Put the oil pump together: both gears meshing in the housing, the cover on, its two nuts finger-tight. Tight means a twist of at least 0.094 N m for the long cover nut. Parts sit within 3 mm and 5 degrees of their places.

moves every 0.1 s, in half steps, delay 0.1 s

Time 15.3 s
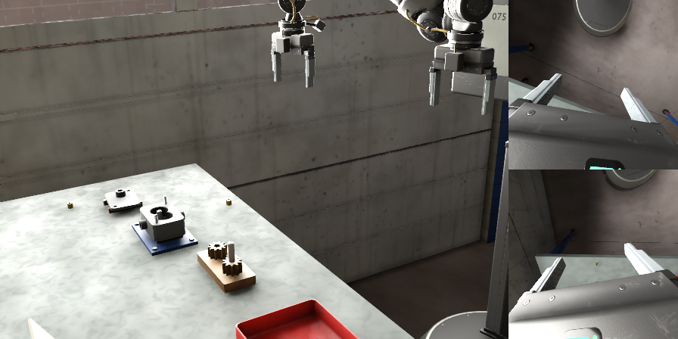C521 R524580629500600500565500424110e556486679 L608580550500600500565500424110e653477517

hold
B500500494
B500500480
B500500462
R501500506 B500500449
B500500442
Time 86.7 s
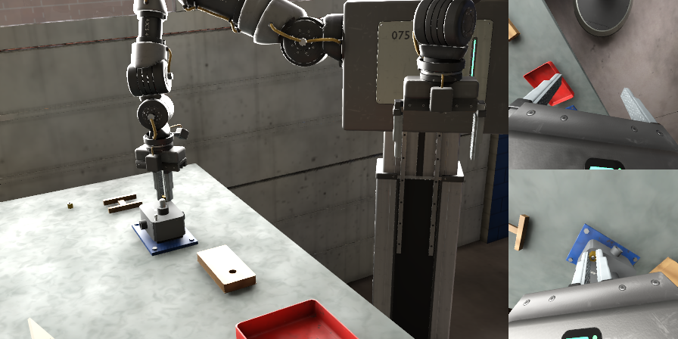C521 R442635571500600500593500464013e445505592 L574580477500600500597500478110e630477476

R500500500500508500500
hold
hold
R500500500500502500510
hold
hold
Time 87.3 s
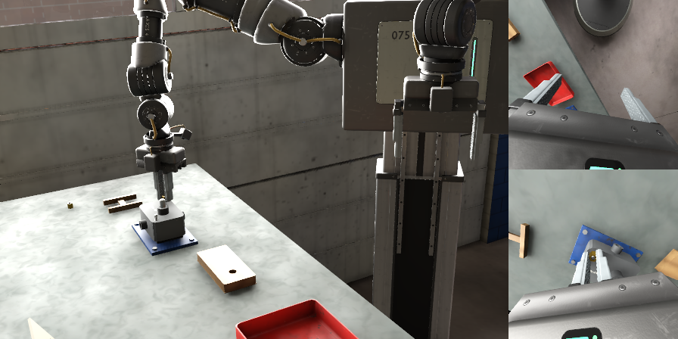C521 R442635571500600500590500455013e445506592 L574580477500600500597500478110e630477476

hold
R501490501
R501474501
R488462505500494500500
R468458515500482500500
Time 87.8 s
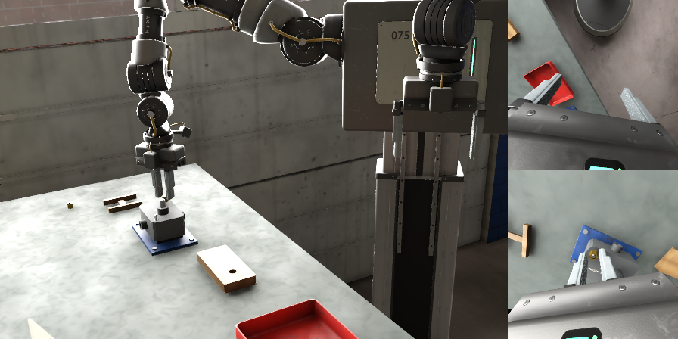C521 R442632571500600500589500455023e446503592 L574580477500600500597500478110e630477476

R442470528500468500503
R417492539500458500500
R400510547500450500500
R392520550500446500500
R391524552500446500500
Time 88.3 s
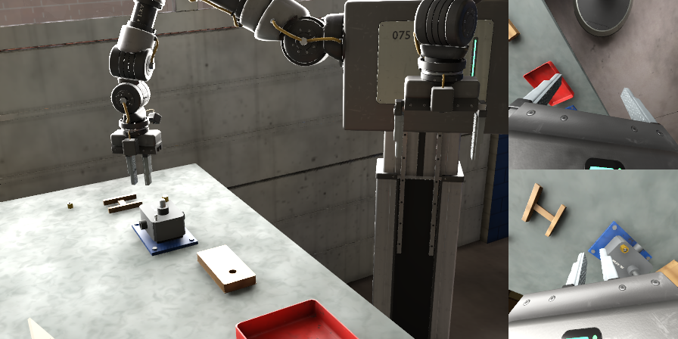C521 R424627579500600500599500485026e448500593 L574580477500600500597500478110e630477476

R394524552501446501500
R394524552501444501503
R392524550500446503500
R394526549500446503500
R397526549501448501500
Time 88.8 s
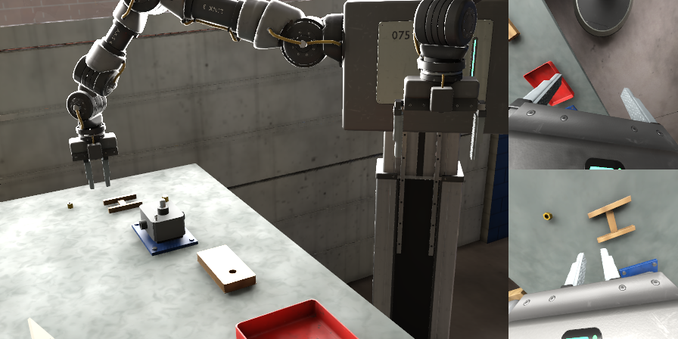C521 R394634593501600500593499537029e440517590 L574580477500600500597500478110e630477476

R407528546501452501500
R426532534500462503500
R451534523500474503500
R475528511500488503500
R491518505501496501500
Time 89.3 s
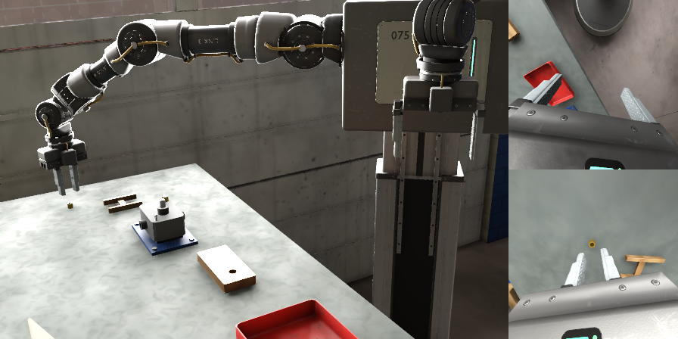C521 R372641603501600500571500570029e436545589 L574580477500600500597500478110e630477476

hold
hold
hold
hold
hold
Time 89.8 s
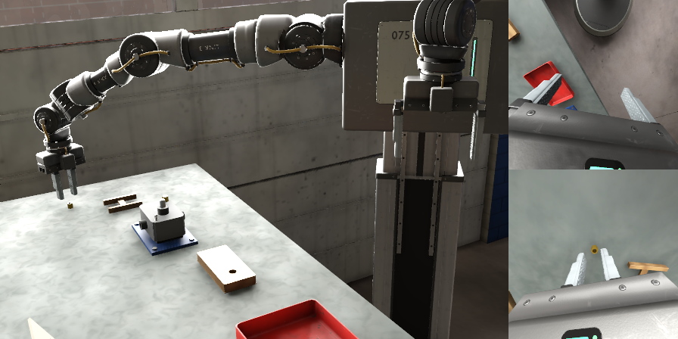C521 R371644604500600500570500571029e436550589 L574580477500600500597500478110e630477476

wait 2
R501504501500482500500
R501510501500460500497
R503516500500448500500
R504522502500446500500
R504528502500462500500
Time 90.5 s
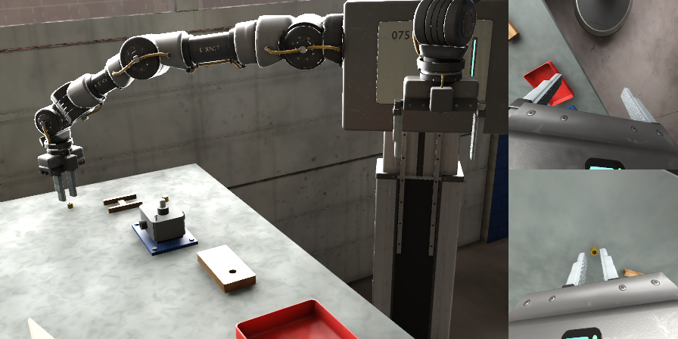C521 R371646604500600500550500586026e436551589 L574580477500600500597500478110e630477476

R500528500500482500500
R500518500500494500500
R500506500500498500475
hold
hold
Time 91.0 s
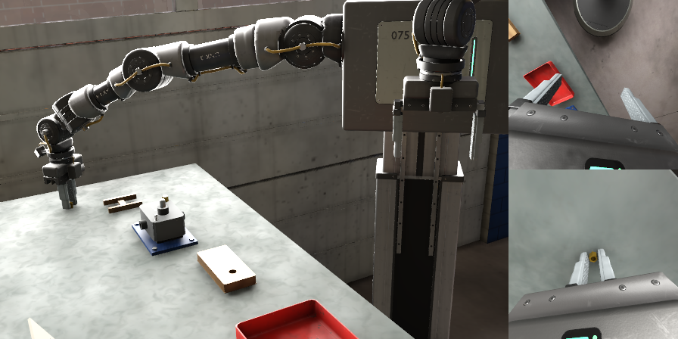C521 R371651605500600500533500594013e437558589 L574580477500600500597500478110e630477476

hold
hold
hold
R503482497500496500500
R509466492500488500500
R528458478500468500500
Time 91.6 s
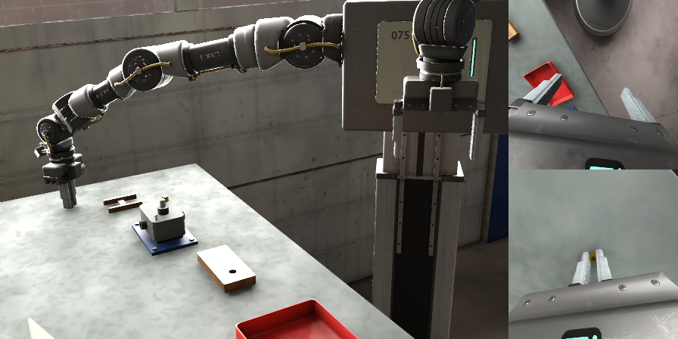C521 R371650604500600500532500595013e437556589 L574580477500600500597500478110e630477476

R548460460500444500500e493388477
R564462446500424500500e497386454
R575468433499410499500e502400445
R578470431499404499500
R577474434500402497500
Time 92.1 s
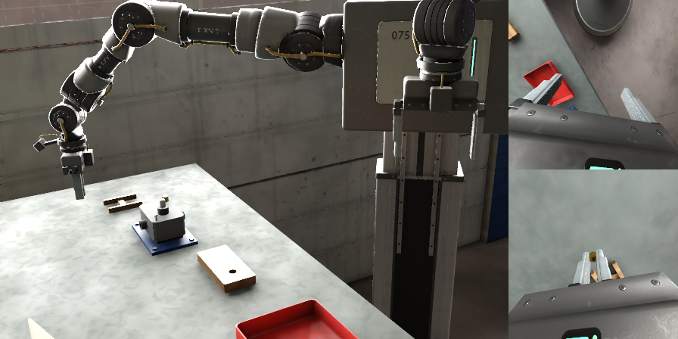C521 R384640593499600500476499597012e436527581 L574580477500600500597500478110e630477477

R577474434500402497500
R578474434499404499500
R578472434499404499500
R578472434500404497500
R575474433501404499500
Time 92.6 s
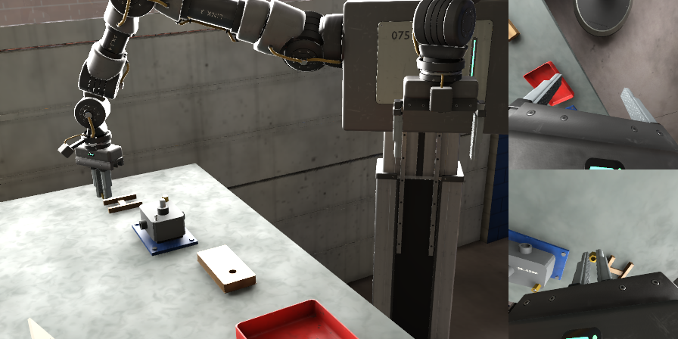C521 R406633575499600500408499539012e440510562 L574580477500600500597500478110e630477477

R576474435500402500500e532464415
R576474435499404499500e536468417
R578474434500404497500e537462440
R576480435501404499500e531452486
R572486439500408500500e518456527
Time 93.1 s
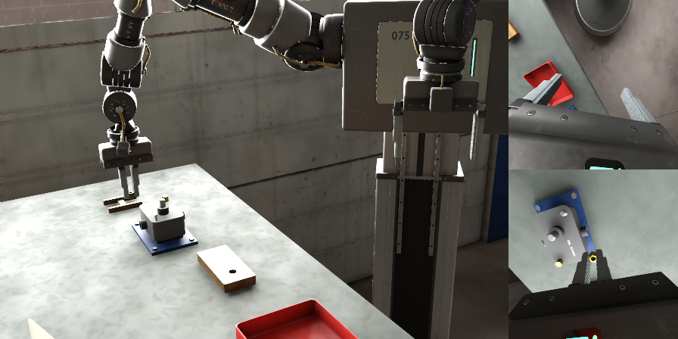C521 R427626557500600500413500451012e449499541 L574580477500600500597500478110e630477477

R558504451499426499500e503482527
R542520466500448497500e491508514
R522528480501470499500e485520510
R508524491500488500500e485518513
R503512497e490512509
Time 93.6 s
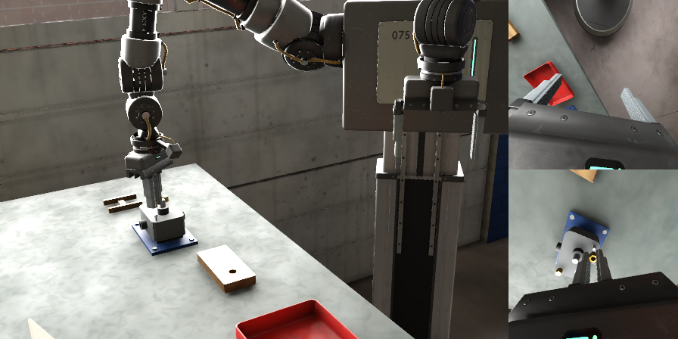C521 R440628545500600500457500410012e450496545 L574580477500600500597500478110e630477477

Re497502503
R501498501500500500500
hold
R499500499
hold
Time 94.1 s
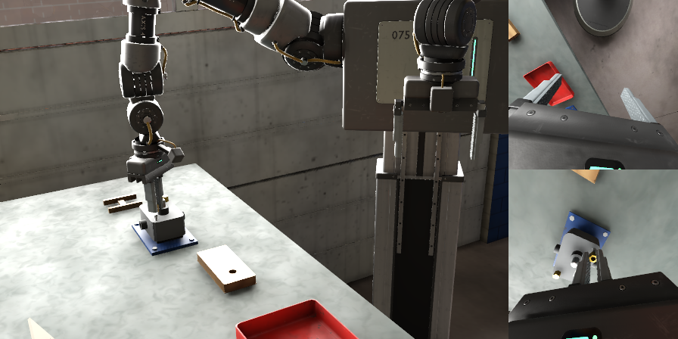C521 R441629545500600500458500409012e449497547 L574580477500600500597500478110e630477476

hold
hold
hold
hold
hold
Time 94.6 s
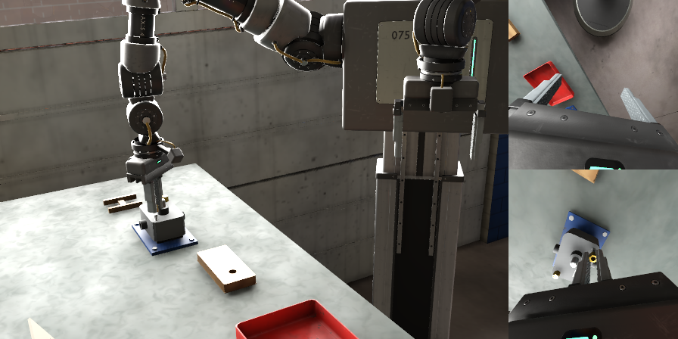C521 R441630545500600500458500409012e449497547 L574580477500600500597500478110e630477476

R501504499
R503508500
R501510501
R500510500
R500510500
R500510500
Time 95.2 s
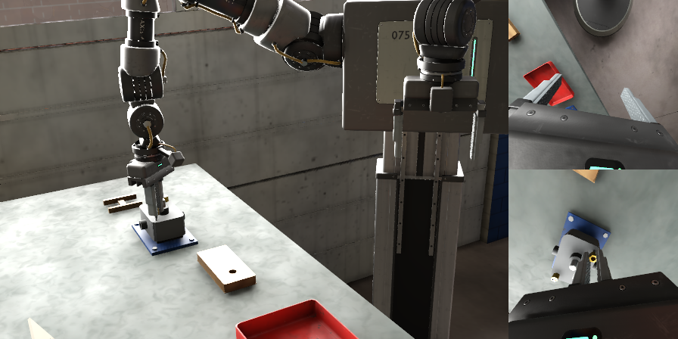C521 R441632545500600500458500409012e448499546 L574580477500600500597500478110e630477476

R500508500
R503508500
hold
R500500500
hold
R501500501
hold
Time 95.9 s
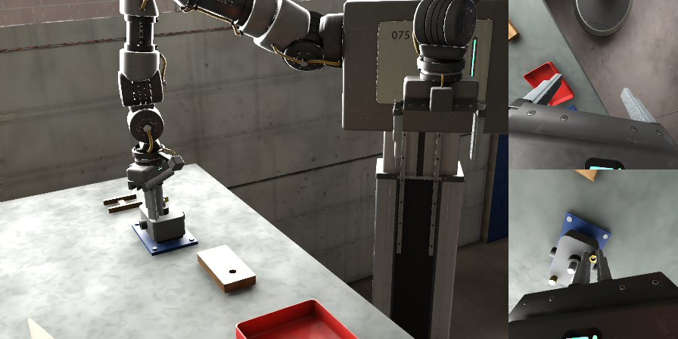C521 R441634545500600500458500409012e447501547 L574580477500600500597500478110e630477476

hold
hold
R503500500500548500500
R503500500500598500500
R501500501500614500500e496500514
R501500501500616500500
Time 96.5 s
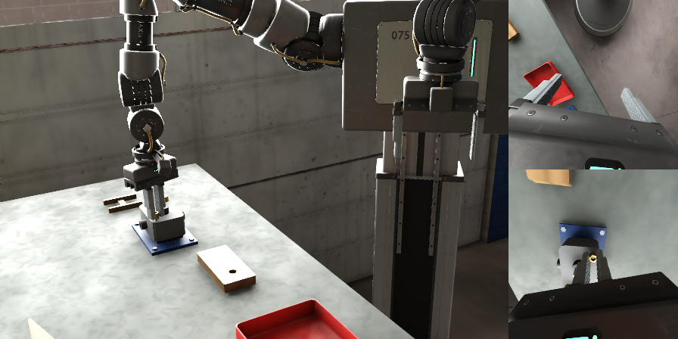C521 R441634545500600500421500438012e446501549 L574580477500600500597500478110e630477476

R504500502500618500500
R504500502500620500500e495502518
R504500502500618500500
R504500502500618500500
R504500502500618500500e496504517
